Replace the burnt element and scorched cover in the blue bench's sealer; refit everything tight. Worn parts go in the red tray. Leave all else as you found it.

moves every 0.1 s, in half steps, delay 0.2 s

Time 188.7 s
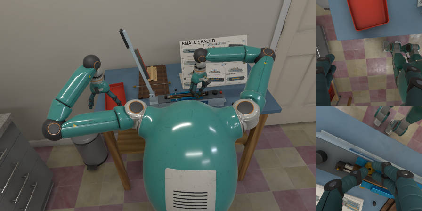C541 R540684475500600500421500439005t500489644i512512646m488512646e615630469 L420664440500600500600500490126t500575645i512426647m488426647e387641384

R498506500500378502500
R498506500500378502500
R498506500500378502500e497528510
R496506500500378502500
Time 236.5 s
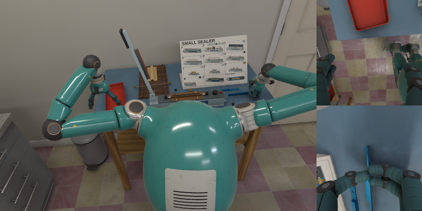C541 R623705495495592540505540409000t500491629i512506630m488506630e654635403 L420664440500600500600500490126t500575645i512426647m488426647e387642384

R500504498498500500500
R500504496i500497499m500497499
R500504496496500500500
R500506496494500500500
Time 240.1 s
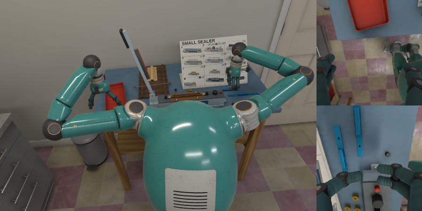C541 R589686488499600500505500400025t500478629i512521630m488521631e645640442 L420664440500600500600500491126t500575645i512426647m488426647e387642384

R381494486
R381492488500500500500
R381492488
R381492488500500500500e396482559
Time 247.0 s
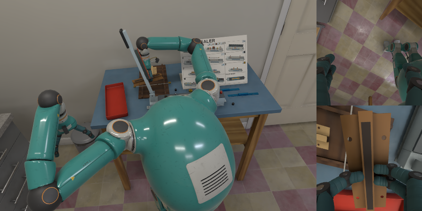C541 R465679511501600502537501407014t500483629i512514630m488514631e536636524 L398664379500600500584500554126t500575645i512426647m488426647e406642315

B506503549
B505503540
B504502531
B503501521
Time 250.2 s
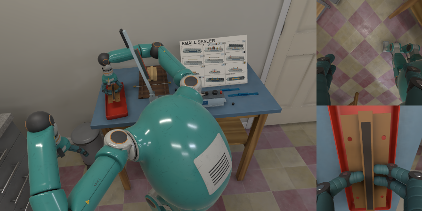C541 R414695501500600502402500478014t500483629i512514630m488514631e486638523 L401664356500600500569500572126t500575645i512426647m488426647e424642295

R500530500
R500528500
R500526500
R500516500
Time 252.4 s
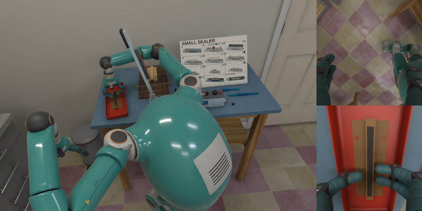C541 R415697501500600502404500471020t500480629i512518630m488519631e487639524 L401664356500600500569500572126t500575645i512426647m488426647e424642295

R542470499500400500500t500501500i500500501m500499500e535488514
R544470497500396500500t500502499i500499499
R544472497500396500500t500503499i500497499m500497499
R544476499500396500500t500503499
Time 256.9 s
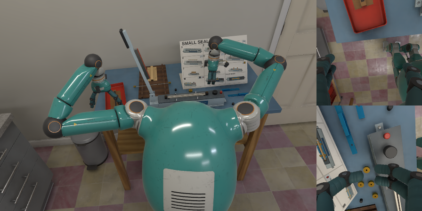C541 R561679496500600500483500401017t500482629i512517631m488517631e626636461 L421664442500600500599500488126t500575645i512426647m488426647e386642387

R476512447502428500500
R479510453502438500500e498502502
R484506467500456500500
R491502483498476500500
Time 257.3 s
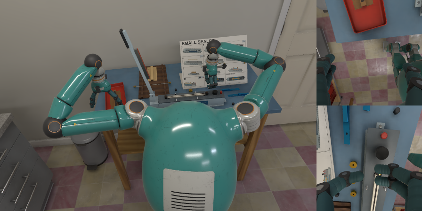C541 R557681487500600500525500403017t500482629i512517631m488517631e626639461 L421664442500600500599500488126t500575645i512426647m488426647e386642387

R498502494
hold
hold
R502518502
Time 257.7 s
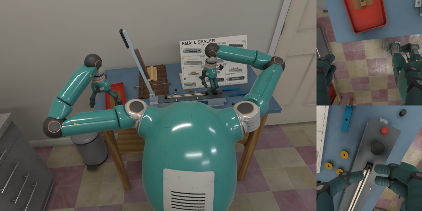C541 R555682482500600500545500411017t500482629i512517631m488517631e625639462 L421664442500600500599500488126t500575645i512426647m488426647e386641387

R504536502
R502536502
R500524500
R500518500
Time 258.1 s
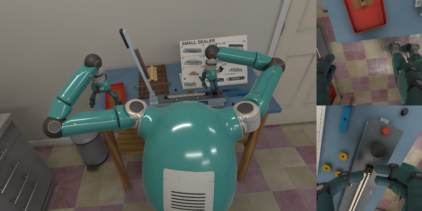C541 R555686483500600500544500410017t500482629i512517631m488517631e626641462 L421664442500600500599500488126t500575645i512426647m488426647e386641387

R500516500
R500510500
hold
hold
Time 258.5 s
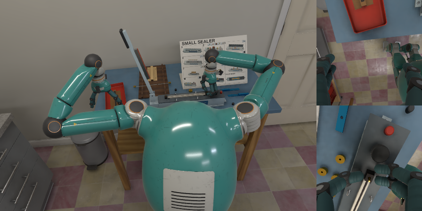C541 R555690483500600500544500410017t500482629i512517631m488517631e627643462 L421664442500600500599500488126t500575645i512426647m488426647e386641387

Rt500506500i500495500m500495500
hold
Ri500495500m500495500
Rt500499500i500495500m500499500
Ri500495500
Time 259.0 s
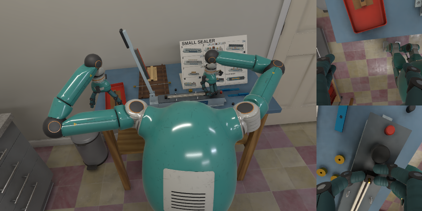C541 R555691483500600500544500410011t500485630i512513631m488514631e627643462 L421664442500600500599500488126t500575645i512426647m488426647e386641387

Ri500495500m500500499
Ri500495500
Rt500503499i500499499m500498499
Rt500505498i500499498m500496499
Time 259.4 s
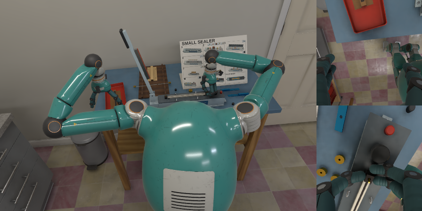C541 R555691483500600500544500410008t500485630i512508631m488513631e627643462 L421664442500600500599500488126t500575645i512426647m488426647e386641387

Rt500506497i500499498m500495498
hold
Rm500494498
Ri500499500
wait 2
R500496500
R500492500
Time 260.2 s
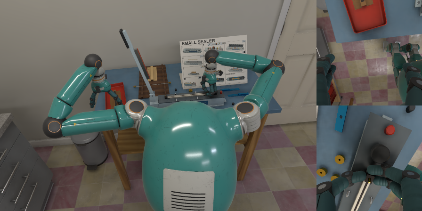C541 R555691483500600500544500410006t500486630i512504629m488514631e627643462 L421664442500600500599500488126t500575645i512426647m488426647e386641387

R500486500
R500482500i500499500m500492496
R500482500t500503499m500494497
R500484500
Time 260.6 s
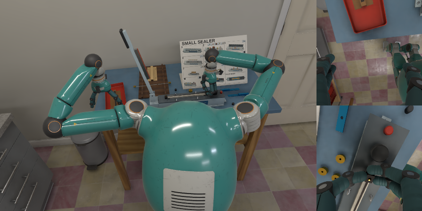C541 R555689483500600500544500410003t500488628i512504629m488512631e627643462 L421664442500600500599500488126t500575645i512426647m488426647e386641387

R500490498
R500494498t500503499m500494497
R502498496
R502502494t500504499
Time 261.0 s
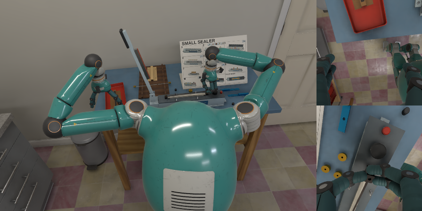C541 R555686482500600500544500410003t500488629i512504629m488512631e626641462 L421664442500600500599500488126t500575645i512426647m488426647e386641387

R500506496m500494497
R500506498t500504498i500499500
R500506500m500493497
R500506500
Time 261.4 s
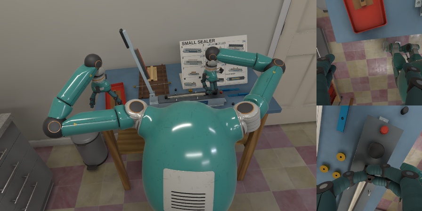C541 R555686482500600500544500410002t500488630i512503629m488512631e627641462 L421664442500600500599500488126t500575645i512426647m488426647e386641387

hold
hold
hold
Rt500502499m500497498
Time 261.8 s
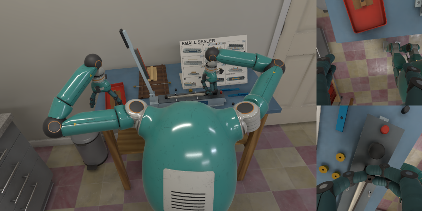C541 R555687482500600500544500410002t500488629i512503629m488512631e627642462 L421664442500600500599500488126t500575645i512426647m488426647e386641387

Rt500501500m500499500
Rt500498500i500502500m500501500
Rt500497500i500503500m500503500
Rt500496500i500505500m500504499
Rt500494500i500511501m500506499
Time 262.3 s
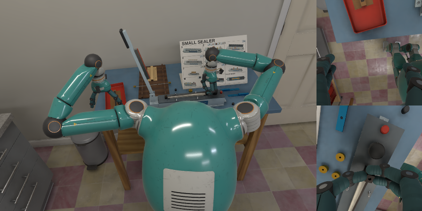C541 R555687482500600500544500410004t500487630i512503629m488513632e627642462 L421664442500600500599500488126t500575645i512426647m488426647e386641387

Rt500497500i500511502m500503500
Rm500501500
Rm500499500
Ri500502500
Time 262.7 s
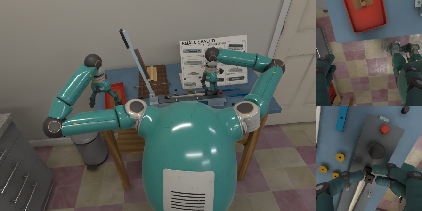C541 R555687481500600500544500410017t500482630i512514630m488518631e627642462 L421664442500600500599500488126t500575645i512426647m488426647e386641387

R498490500
R496470498500502500500i500501500e494478498
R474462498500510498500t500501500i500499500
R440470496500524496500t500503499i500498499m500498499
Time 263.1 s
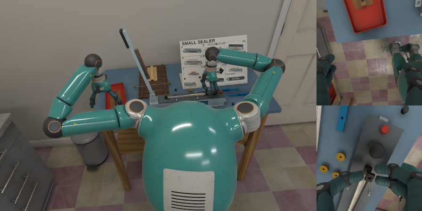C541 R555686481500600500544500410017t500482630i512516630m488517631e627642462 L421664442500600500599500488126t500575645i512426647m488426647e386641387

R408484496502536496500t500503500i500497500m500496500
R387498496502544494500t500501500i500499500m500499500e391474549
R391506495502544494500t500502499i500498500m500498499e392474539
R416506496502536496500t500499500i500500501m500499500
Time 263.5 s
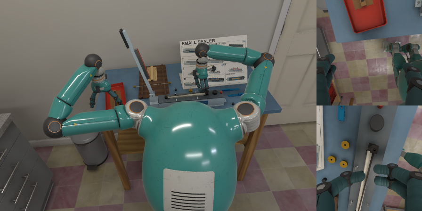C541 R540680481503600500525500403013t500484629i512515630m488515631e615636468 L421664442500600500599500488126t500575645i512426647m488426647e386642387

R448504496502522498500t500501499i500499499m500498499
R478502497t500502500i500498500m500498500
R496502500500502500500t500501500i500499500m500499500
Rt500503499i500497499m500498499
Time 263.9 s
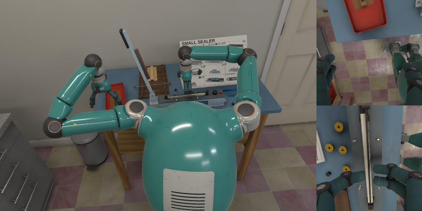C541 R524682480506600501503500400011t500485629i512514630m488514630e596632474 L421664442500600500599500488126t500575645i512426647m488426647e386642387

Rt500500501i500499500m500500501
R500508500t500499501i500500501m500501501
R500524500t500501500i500499500m500499500
R500530502t500501500i500500501m500499500
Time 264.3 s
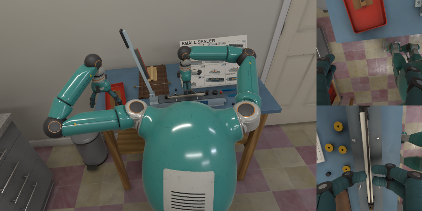C541 R524682480506600501503500400008t500487629i512512630m488513630e595632475 L421664442500600500599500488126t500575645i512426647m488426647e386642387

R500524502
R500518500
R500516500
R500512500
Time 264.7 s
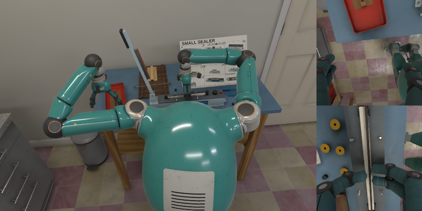C541 R524687480506600501503500400007t500487629i512512631m488512630e596635475 L421664442500600500599500488126t500575645i512426647m488426647e386642387

Rt500499500
hold
Rt500504500i500495499m500496500
Ri500494499m500495500
Rt500504500m500495500
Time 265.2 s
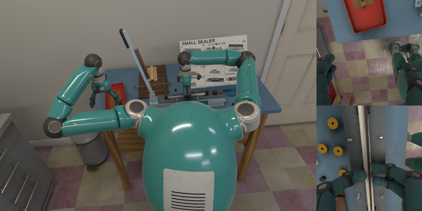C541 R524689480506600500503500400008t500487629i512512631m488512630e596636476 L421664442500600500599500488126t500575645i512426647m488426647e386642387

Rt500504500i500495500m500495500
Rt500500499i500499499m500500499
Rt500502498i500498498m500499498
hold
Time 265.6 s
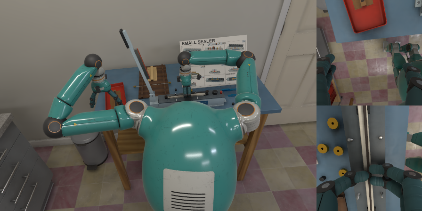C541 R524689480506600501503500400000t500491630i512507631m488507631e596636476 L421664442500600500599500488126t500575645i512426647m488426647e386642387

Rt500503499i500498499m500498499
Rm500498500
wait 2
R502500500498500504500
R502496500498500506500
R502492500500500506500i500498500
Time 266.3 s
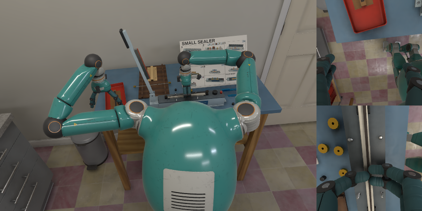C541 R524689480506600501503500400000t500492628i512507630m488507630e596636476 L421664442500600500599500488126t500575645i512426647m488426647e386642387

R500488500500500506500
R500486500m500498499
R500484500500500504500
R500482500t500502499i500498499
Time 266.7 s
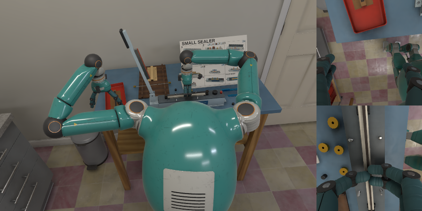C541 R524687480502600500503500400000t500493628i512505630m488506630e598636475 L421664442500600500599500488126t500575645i512426647m488426647e386642387

R500484500
R500490500
R500496500
hold
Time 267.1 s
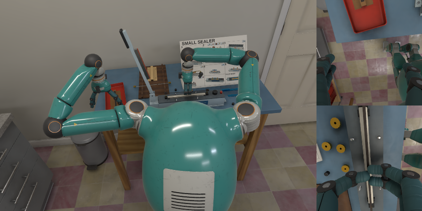C541 R524684480500600500503500400000t500493629i512505630m488506630e599635474 L421664442500600500599500488126t500575645i512426647m488426647e386642387

hold
R527496514500514500500e525494490
R556494530500530500500e549492481
R581490545500540500500e566498473
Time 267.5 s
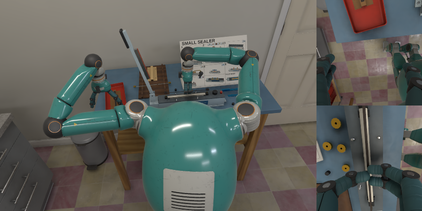C541 R525683480500600500502500400000t500493629i512505630m488506630e599635474 L421664442500600500599500488126t500575645i512426647m488426647e386642387

R596490554498548500500e572500467
R602488557498552500500e574498461
R600488553500550498500
R581490543500540498500
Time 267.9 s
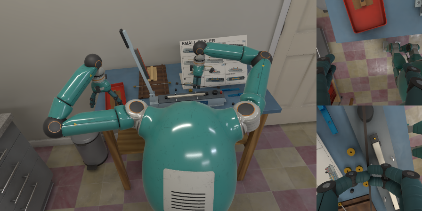C541 R543681491500600500470500405000t500493629i512505630m488506630e612634469 L421664442500600500599500488126t500575645i512426647m488426647e386642387

R558494532500530498500
R531496518500516498500
hold
hold
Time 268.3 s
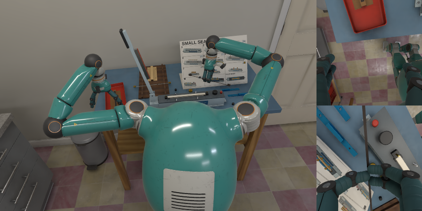C541 R559679499500600499445500417000t500493629i512505630m488506630e623634462 L421664442500600500599500488126t500575645i512426647m488426647e386642387

hold
hold
B500500501
B501502506
R500500500 B502505516
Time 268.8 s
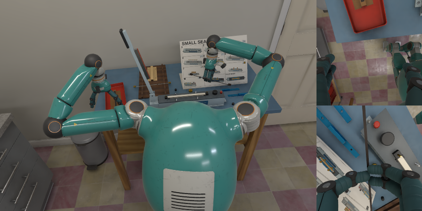C541 R560679499501600499444500417000t500493629i512505630m488506630e623634462 L421664442500600500599500488126t500575645i512426647m488426647e386642387

B503508527
B505511538
B506514548
B507517558
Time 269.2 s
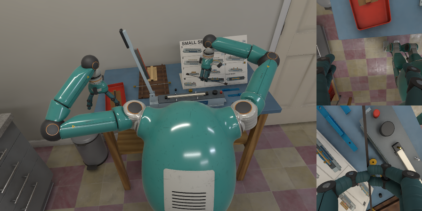C541 R553679502501600500448500414000t500493629i512505630m488506630e618634468 L417664439500600500600500492126t500575645i512426647m488426647e385642382

B507519565
B507521571
B508522575
B509523578
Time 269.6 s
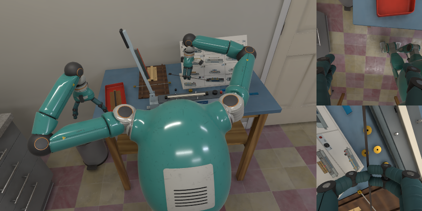C541 R526679510501600500463500407000t500493629i512505630m488506630e596634487 L403664425500600500600500509126t500575645i512426647m488426647e380642364

B509523578
B508522577
B508521574
B507520570
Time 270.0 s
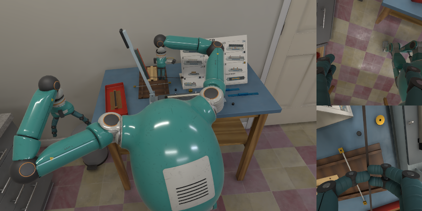C541 R487679513501600500486500401000t500493629i512505630m488506630e560634507 L386664402500600500595500532126t500575645i512426647m488426647e379642337

B507519565
R500500500500500502500 B506517557
B506514548
B505511538
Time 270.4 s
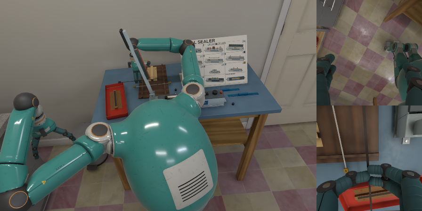C541 R451679508501600500507500400000t500493629i512505630m488506630e524634518 L377664378500600500586500551126t500575645i512426647m488426647e384642313

B503508527
B502505516
hold
hold
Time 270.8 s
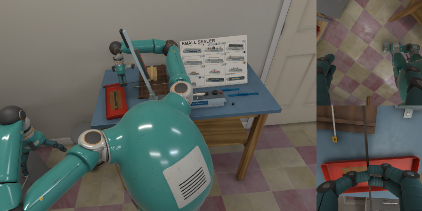C541 R432679502500600500519500402000t500493629i512505630m488506630e504634520 L374664364500600500579500561126t500575645i512426647m488426647e388642300

hold
hold
hold
hold
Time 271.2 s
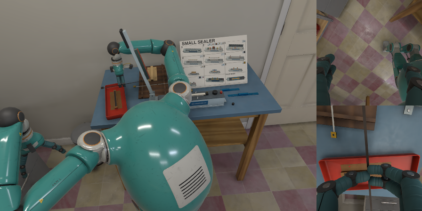C541 R430679501500600500520500402000t500493629i512505630m488506630e502634521 L374664363500600500578500562126t500575645i512426647m488426647e388642299

hold
R492504501500524500500
R480508499500552500500
R470514498500578498500
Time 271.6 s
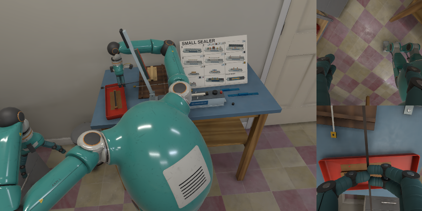C541 R430679501500600500520500402000t500493629i512505630m488506630e502634521 L374664363500600500578500562126t500575645i512426647m488426647e388642299

R466516498500594498500e471492492
R462516499500602498500e469490490
R462516499500606500500e467494490
R462518497500606500500e469496490
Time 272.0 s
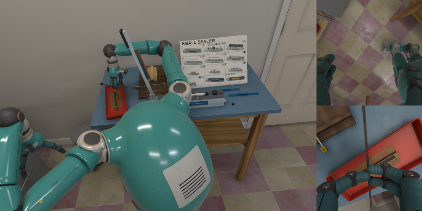C541 R424682501501600500459500409000t500493629i512505630m488506630e497634519 L374664363500600500578500562126t500575645i512426647m488426647e388642299

R466518498500600498500e469498490
R472514498500580500500e475498492
R480508499500556500500e483496493
R490504499500530500500
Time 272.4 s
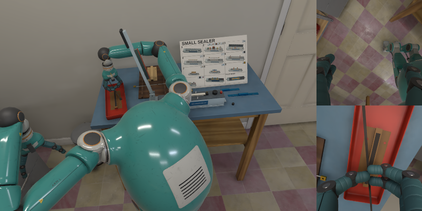C541 R416686501501600500408501461000t500493629i512505630m488506630e489633517 L374664363500600500578500562126t500575645i512426647m488426647e388642299

hold
hold
hold
R502528502
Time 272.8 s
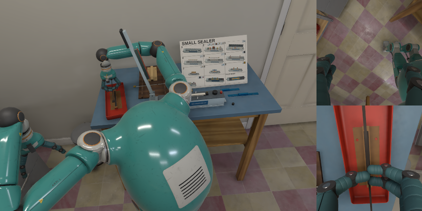C541 R414687500501600500402501479000t500493629i512505630m488506630e487632516 L374664363500600500578500562126t500575645i512426647m488426647e388642299

R504552502
R504556502498500502500
R502544502
R500536500
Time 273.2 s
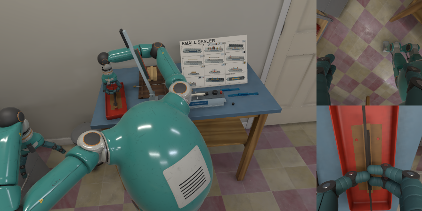C541 R414694501500600500402500479000t500493629i512505630m488506630e487635517 L374664363500600500578500562126t500575645i512426647m488426647e388642299

R500530500
R500528500
R500526500e496506500
R500516500
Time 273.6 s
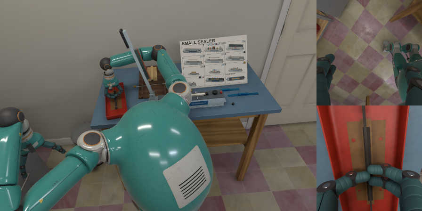C541 R415702501499600500402499479000t500493629i512505630m488506630e488639519 L374664363500600500578500562126t500575645i512426647m488426647e388642299

hold
hold
R500500500
hold
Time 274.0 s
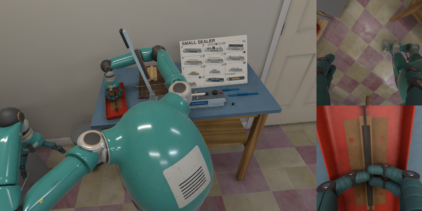C541 R414704501499600500402499479000t500493628i512505630m488506630e488640519 L374664363500600500578500562126t500575645i512426647m488426647e388642299

hold
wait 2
Rt500499500i500502500m500502500
Rt500495501i500506501m500505501
Rt500493501i500508501m500507501
